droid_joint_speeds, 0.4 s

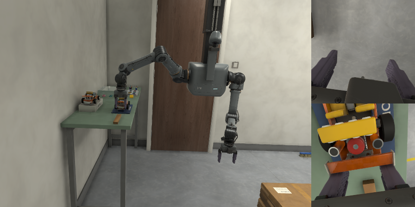R joints 127 23 109 91 54 33 147, 310 -685 906, 0 0 -100, -6 100 0, 57. L joints 6 -2 -18 88 -3 -94 21, 450 108 583, 0 0 -100, 0 -100 0, 94. Torso joints 285. Base. Camera 1813 -384 1325, -97 -3 -25, -4 100 5

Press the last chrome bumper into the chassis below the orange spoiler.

[-0.03, 0.01, 0.03, 0.01, -0.02, -0.04, -0.01, 0.50, 0.00, 0.00, 0.00, 0.00, 0.00, 0.00, 0.00, 0.00, 0.000, 0.000, 0.000, 0.000]
